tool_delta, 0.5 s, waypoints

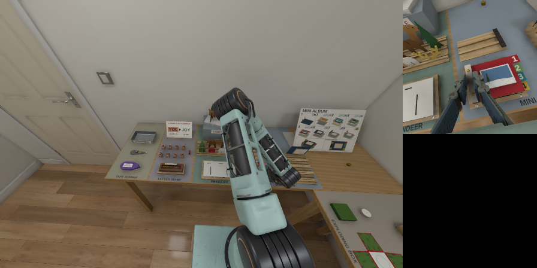R 337 694 427, 3 77 64, 100 1 -6, 15. Base. Camera 780, 0 71 71, 100 0 0

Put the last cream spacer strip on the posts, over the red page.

R495500506500500500494 B500500500
